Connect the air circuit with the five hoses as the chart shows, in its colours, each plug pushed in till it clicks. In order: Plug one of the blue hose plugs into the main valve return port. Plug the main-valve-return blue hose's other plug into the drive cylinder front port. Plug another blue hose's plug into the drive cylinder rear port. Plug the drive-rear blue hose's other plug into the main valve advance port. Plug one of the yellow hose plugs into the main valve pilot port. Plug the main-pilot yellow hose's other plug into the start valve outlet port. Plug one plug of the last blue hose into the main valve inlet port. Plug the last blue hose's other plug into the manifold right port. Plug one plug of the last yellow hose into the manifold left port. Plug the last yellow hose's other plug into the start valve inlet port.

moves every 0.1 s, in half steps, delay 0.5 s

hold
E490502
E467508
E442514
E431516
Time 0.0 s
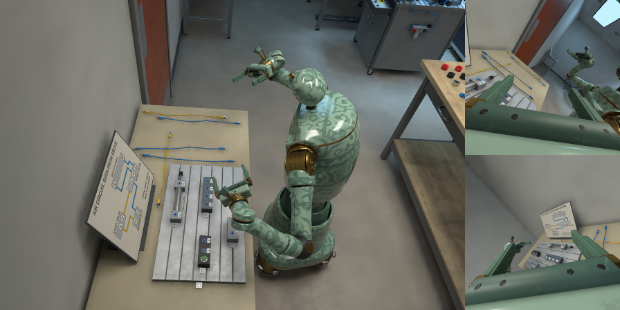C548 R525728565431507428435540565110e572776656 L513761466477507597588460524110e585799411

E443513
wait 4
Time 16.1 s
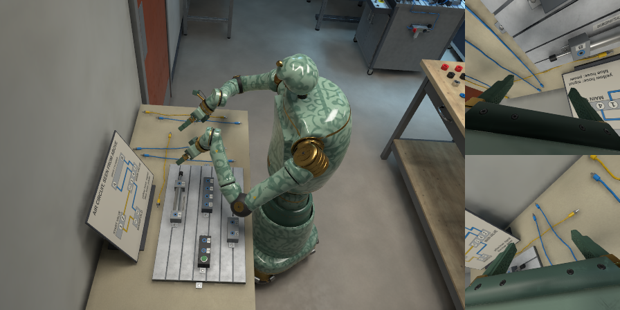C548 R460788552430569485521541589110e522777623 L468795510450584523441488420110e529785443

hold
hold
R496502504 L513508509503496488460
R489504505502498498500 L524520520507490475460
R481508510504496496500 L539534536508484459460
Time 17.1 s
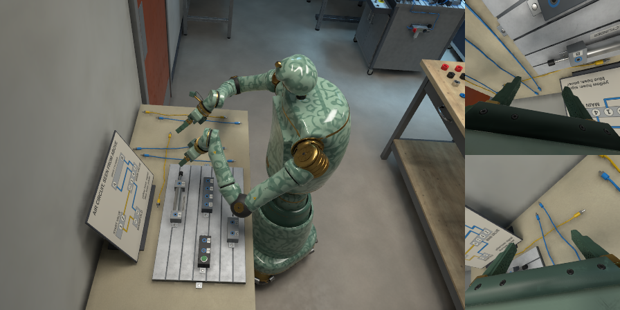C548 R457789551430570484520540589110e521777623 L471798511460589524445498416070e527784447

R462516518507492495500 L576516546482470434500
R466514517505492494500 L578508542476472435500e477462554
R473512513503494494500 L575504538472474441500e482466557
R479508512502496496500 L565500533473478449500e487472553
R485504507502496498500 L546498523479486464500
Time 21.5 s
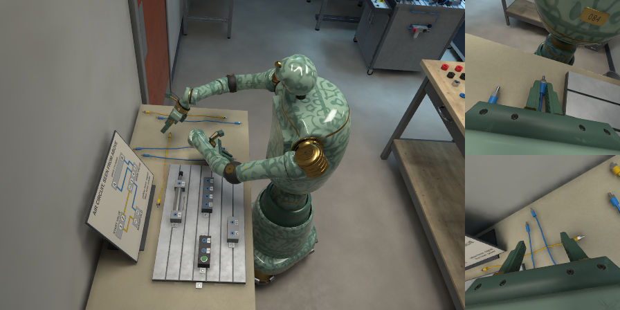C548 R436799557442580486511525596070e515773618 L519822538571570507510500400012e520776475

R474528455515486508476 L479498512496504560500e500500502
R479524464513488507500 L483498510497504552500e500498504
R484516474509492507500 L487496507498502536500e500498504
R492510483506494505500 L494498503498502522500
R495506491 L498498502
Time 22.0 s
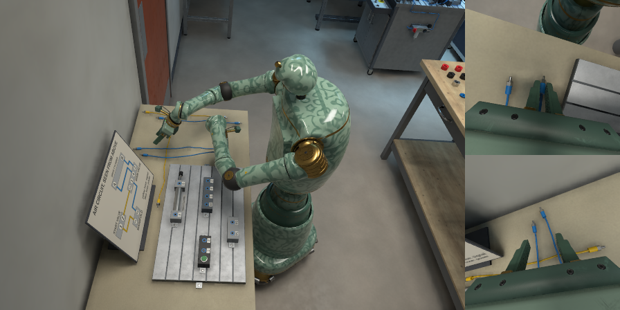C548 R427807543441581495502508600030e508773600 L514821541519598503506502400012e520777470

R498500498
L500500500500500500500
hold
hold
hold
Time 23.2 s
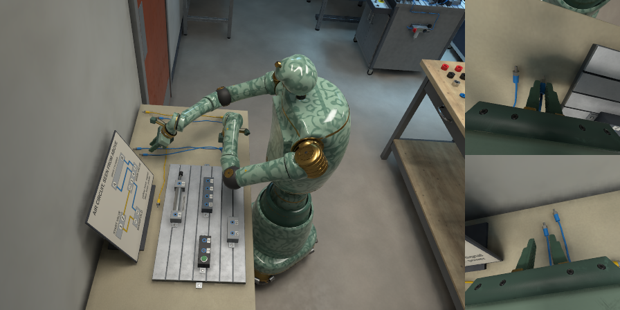C548 R423812537437578497495500600028e506773593 L511820543489599501503502400012e520776471

R486532499499498512500
R492524497
R496514498
hold
hold
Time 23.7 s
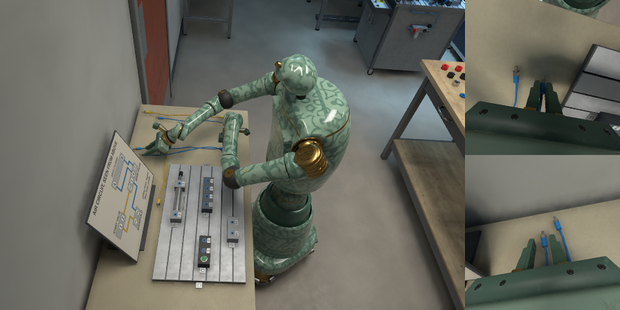C548 R415822538420560494493500600028e510779592 L511820543489599501503502400012e520776471

hold
hold
R500506500502500498472
R500502500
R499500508502502500500
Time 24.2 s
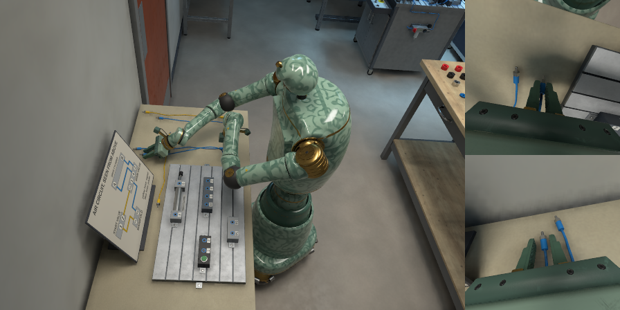C548 R414826538418557493493501600028e510780591 L511820543489599501503502400012e520776471

R499500506
hold
hold
hold
hold
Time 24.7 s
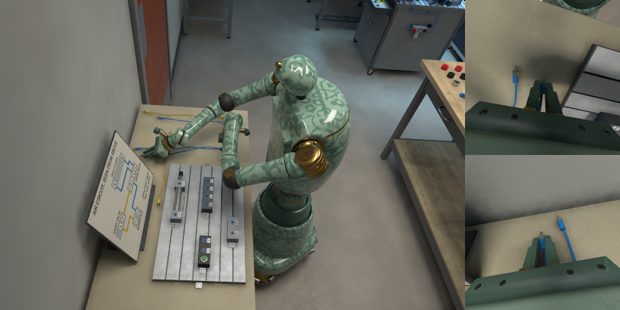C548 R414826538418557494493500600012e510780591 L511820543489599501503502400012e520776471

R500478500499500486500 L503496492502502500500
R502456496497504474500 L504490484502506500500
R516438479484514462500 L503482474504512500500
R534434459468526455500 L503478466506514501500
R545436448459538452500 L506472458508518501500
R548440444456544453500 L506468454508520501500e504500440
R550444445458550456500 L507466450508522501500e506500438
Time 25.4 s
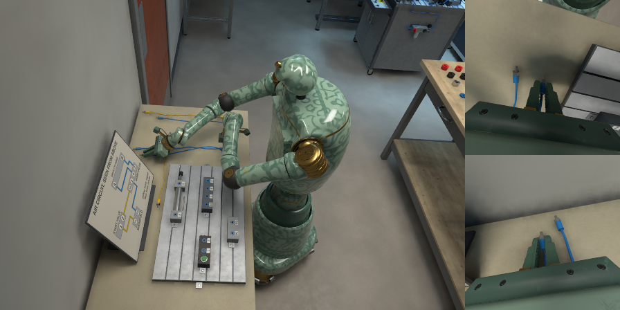C548 R413823538422562494494501600012e508777591 L511820542489599502502502400012e519776469

R552448443462554458500 L507464448510524501500e508498435
R552454445463558464500 L505464448510524501500e510498435
R553460447463562468500 L507462448510522501500e514496435
R553468451464564474500 L507464448510522503500e518496437
R553472453466566479500 L507464448510524503500e522496438
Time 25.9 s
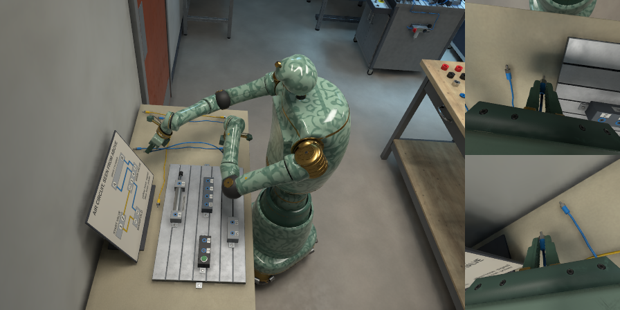C548 R423807527449585488529530591012e504770581 L512812532489599511486509401012e520776454

R553478453466568483500 L507464448510524503500e524494438
R551482455465568485500 L505462448510522505500e528494440
R550486457465568487500 L507462448510522505500
R550488457463568488500 L507464448509522507500
R550490459463568486500 L507464448509522507500
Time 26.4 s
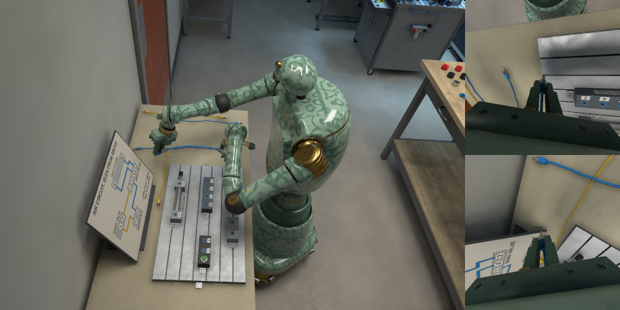C548 R437797514467592479579539547012e505770573 L514802517490597523464518408012e524775436

R550490459461566484500 L507464448509522507500
R550492459461566484500 L505464450510522505500e541496452
R548498459461562484500 L505468454510520505500
R536526465469548487500 L506472462507516507500
R521554474481532490500 L505478470505512507500
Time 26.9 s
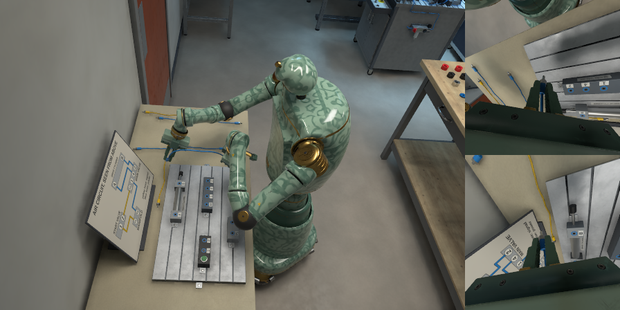C548 R450793502464588470593531478012e511780568 L515792503491594534445524420012e533773420

R506558484490516495500 L502486480504508502500
R499548494496504498500 L501490488504506500500
R498526500 L501494494
hold
hold
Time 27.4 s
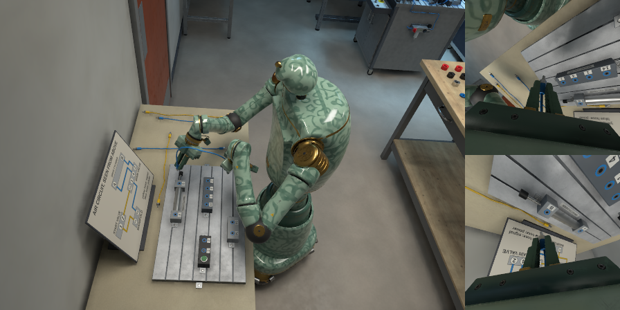C548 R462796492458583463569503428012e522789562 L517784491492590543430526433012e543771408

hold
hold
hold
R502498498
hold
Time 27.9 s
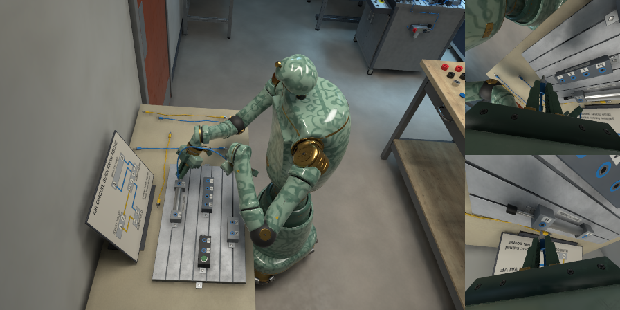C548 R462804491458583462566499425012e523791564 L517782489493589545428526436012e545771407

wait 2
R504510498498500504500
R506520497493500505500
R504522498
R502520500498502502500
R502518498
R502516498
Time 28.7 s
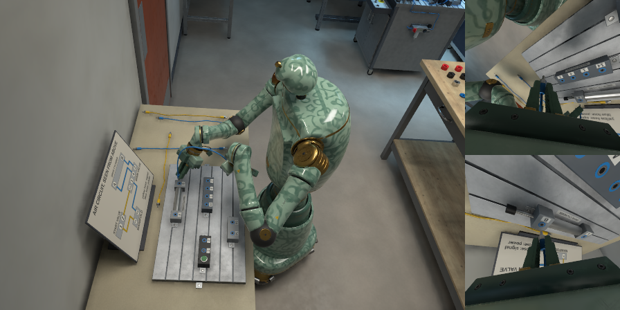C548 R462804490457582462566500425012e524792564 L517782489493589545428526436012e545771407

hold
hold
hold
R502514502
R502524502
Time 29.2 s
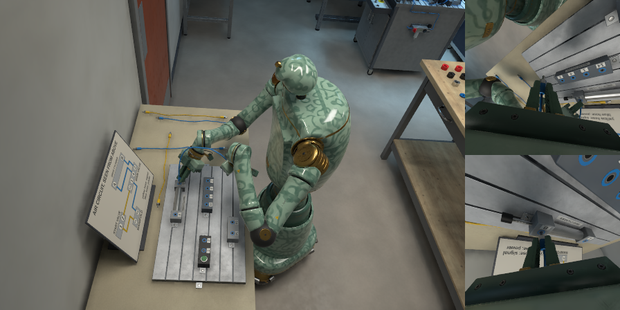C548 R462809490455580460566500424012e526794566 L517782489493589545428526436012e545771407

R502528502
R502532502
R502532502
hold
hold
R502510502
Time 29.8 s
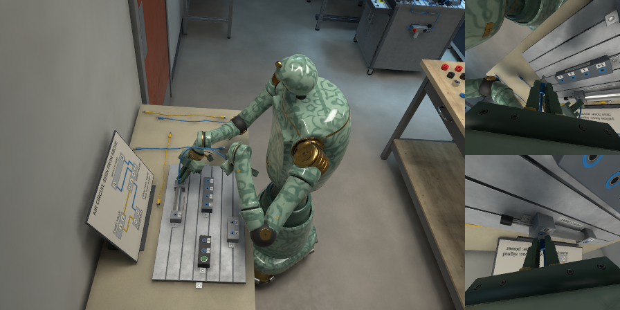C548 R462810490454579459566500425012e526795567 L517782489492589545427526436012e545771407

R502498502
R502494502
L502498500500500502500
hold
hold
R502494502500500500516
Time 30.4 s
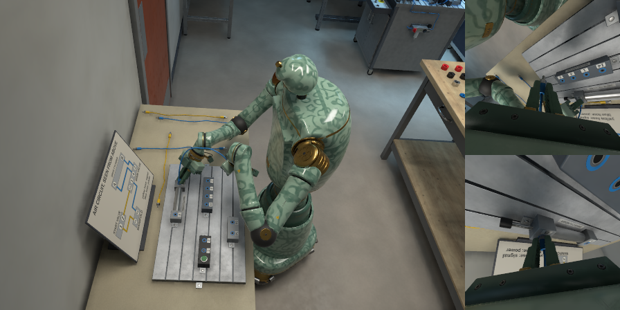C548 R462812490454579460566499425012e526795567 L517782489493589545428527436012e545771407

hold
hold
R502500500
R502496500 L500500502
R509478507 L494508503500500504500
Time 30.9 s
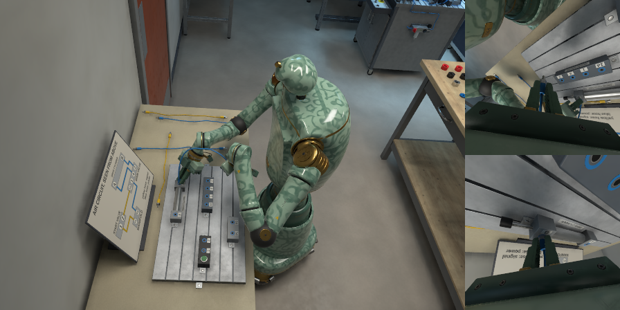C548 R462812490456580460566499425012e526795567 L517782488492589545427526436012e545771407

R518458520e497500510 L485516505501502510500
R516442540502498504500e496502520 L475528506500502516500
R506432561505498509500 L465538509500500520500
R488438585507496513500 L452542513499498526500e523564536
R470450604510494517500 L442538516499494530500e522566546
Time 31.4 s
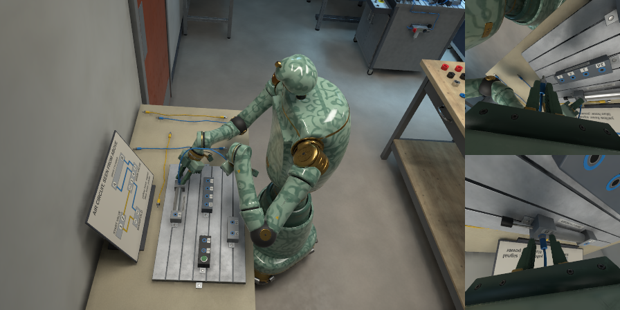C548 R463810490456580460566499425028e526795567 L517782489492589545427526436012e545772407

R461456613512494519500 L434516518495482528500e499548548
R459454614512494519500 L434498518494470523500
R461454615512494519500 L452510515496476516500
R461454615512494519500 L471532511497486510500
R461456609512496519500 L485542507
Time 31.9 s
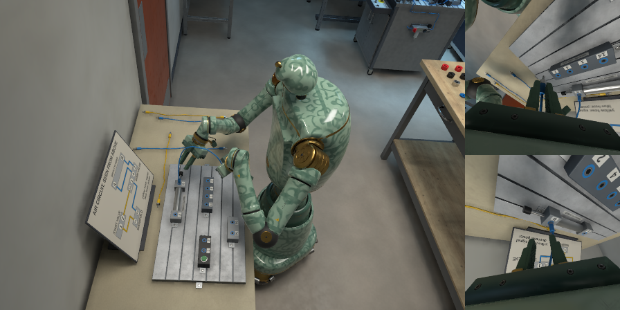C548 R463795506450578462567507426028e524795577 L507792491477586546424513437012e550786415

R464460601510496519500 L494542503
R472470578509498515500 L498532502
R483480551507498509500 L500522502498500498500
R491488525
L500502500500500500500
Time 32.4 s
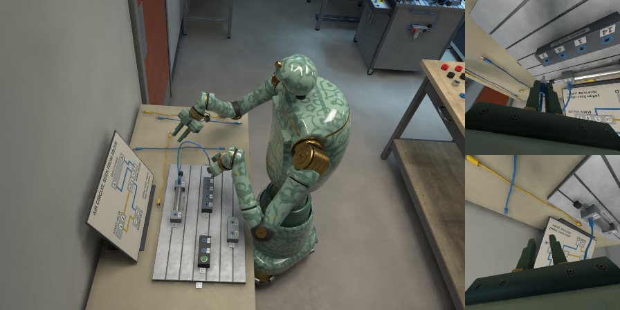C548 R452783536438572467568527432028e521791598 L494797495457583537435500424012e550793424

hold
hold
hold
L500500500
hold
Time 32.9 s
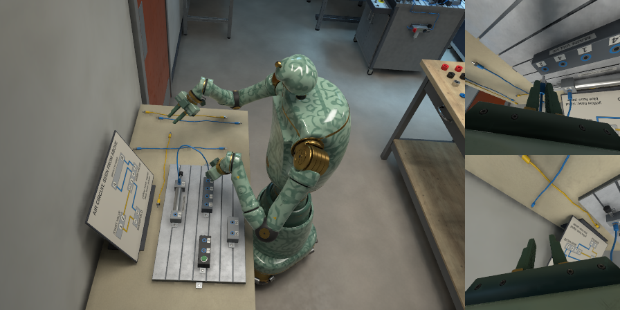C548 R447777552433567470566537435028e522788607 L494804495458583536435500424012e553795425

R502502500
hold
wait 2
L500510500502498502500
L500522500e527518507
L502524500502498502500e527518507
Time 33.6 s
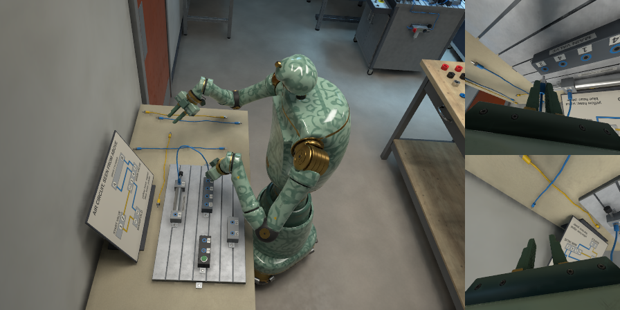C548 R447777551433567470566537435028e522789607 L493804495457583536435500424012e553795425

L502522500502500502500e522512504
L502518500
L502514500
L502510500
hold
hold
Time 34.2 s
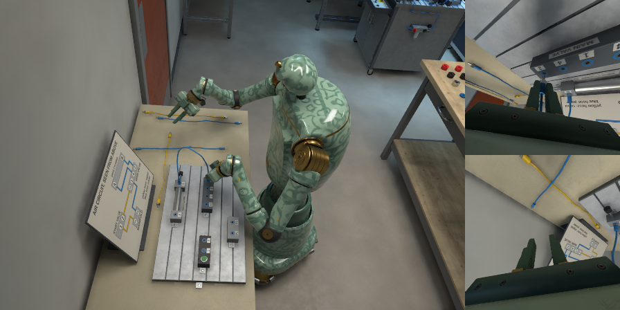C548 R447778551433567470566537435028e522789607 L493808495456582537436500423012e558798426

L502514500
L502522500
L502528500
L502532500
hold
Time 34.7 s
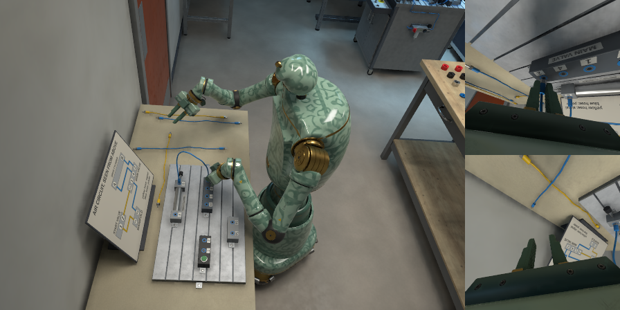C548 R447777551433567470566537435028e522789607 L493810495455581537435499424012e560799426

hold
hold
L502516500
L502508500
L502502500
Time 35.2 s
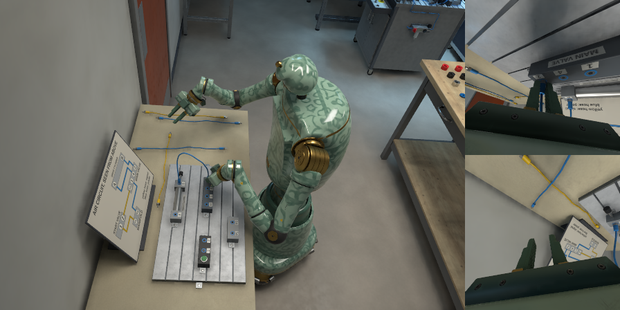C548 R447777551433567470566537435028e522789607 L493812495454580538436499424012e562800426

L504496500
L504494498
hold
hold
R502498498 L504494498500500500516
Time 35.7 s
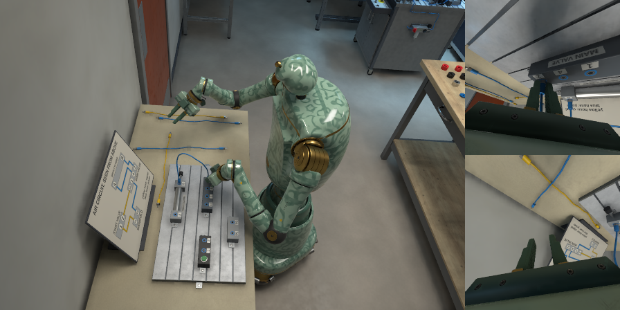C548 R447778552433567470566537435028e522789607 L493812495455581538435500424012e561800426

hold
hold
hold
R506500503504498500500 L504488496
R515500508510492501500 L513468489
R529500515522482502500 L510446479500496498500
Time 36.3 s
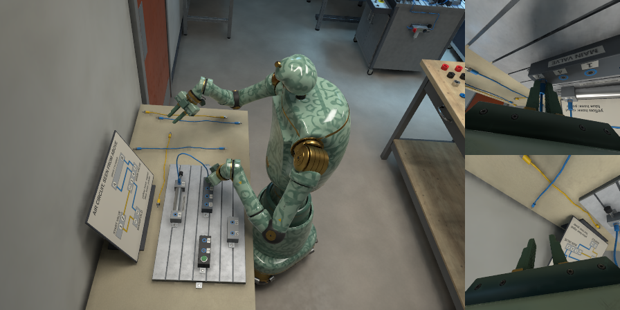C548 R447777551433567470566537435028e522788607 L493812495456581537435500424027e560799426

R542502520532472503500 L495428469498488496500
R550502527540464502500e504482541 L464424460497476492500
R557502530546460501500e504476545 L428430457495464489500
R561502530546456501500e505470549 L404436456495458487500
R563502532546454499500e507466553 L398436456497456490500
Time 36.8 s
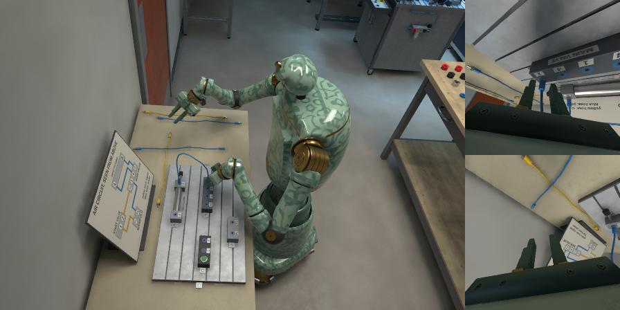C548 R449778552433569471569541440028e522788610 L495807493456582537436500423028e558796423

R559502530542456498500 L402436456497456494500
R552502525536460498500 L408440457496456496500e436436520
R540502520526468497500 L421450464496464498500e449448523
R527500515518480498500 L442464474496474500500e466462519
R515500508510488499500 L467476485498484502500
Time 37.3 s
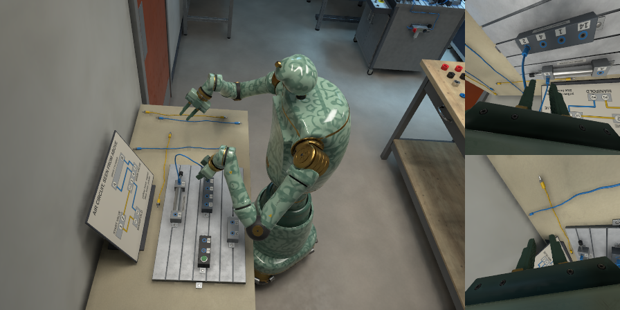C548 R464778560441577477581558487028e524781623 L479788483454586522460502408028e536779422

R508500503 L488490495
R504498500500500498500 L498498498
hold
R500500500
hold
